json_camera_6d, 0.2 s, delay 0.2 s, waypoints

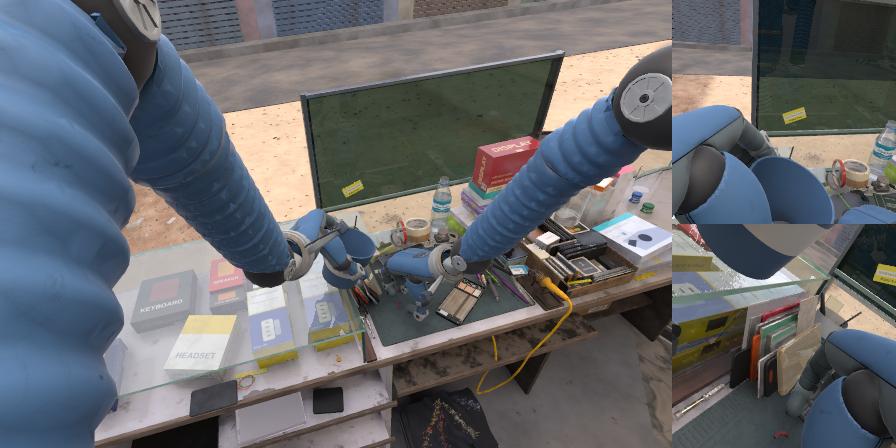R 186 220 968, 2 79 61, -55 -50 67, 27, tips 29 38 176, 30 112 178, 11 70 120, -18 64 106. L 34 73 819, 61 43 67, 33 63 -71, 93, tips 27 -17 198, 37 -136 200, 7 -136 200, -22 -132 194. Camera 806, -8 -79 -61
{"right": {"position": [0.186, 0.220, 0.968], "rotation": [-0.837, 0.347, -0.423, -0.546, -0.505, 0.669], "gripper": 0.027, "thumb": [0.029, 0.038, 0.176], "index": [0.030, 0.112, 0.178], "middle": [0.011, 0.070, 0.120], "ring": [-0.018, 0.064, 0.106]}, "left": {"position": [0.034, 0.073, 0.819], "rotation": [0.726, -0.646, -0.238, 0.327, 0.628, -0.707], "gripper": 0.093, "thumb": [0.027, -0.017, 0.198], "index": [0.037, -0.136, 0.200], "middle": [0.007, -0.136, 0.200], "ring": [-0.022, -0.132, 0.194]}}

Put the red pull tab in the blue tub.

{"right": {"position": [0.185, 0.220, 0.971], "rotation": [-0.839, 0.348, -0.419, -0.544, -0.505, 0.670], "gripper": 0.011, "thumb": [0.029, 0.049, 0.176], "index": [0.031, 0.101, 0.178], "middle": [0.011, 0.070, 0.120], "ring": [-0.018, 0.065, 0.105]}, "left": {"position": [0.035, 0.072, 0.819], "rotation": [0.722, -0.653, -0.231, 0.336, 0.622, -0.707], "gripper": 0.078, "thumb": [0.027, -0.028, 0.198], "index": [0.037, -0.129, 0.200], "middle": [0.007, -0.132, 0.200], "ring": [-0.022, -0.130, 0.193]}}
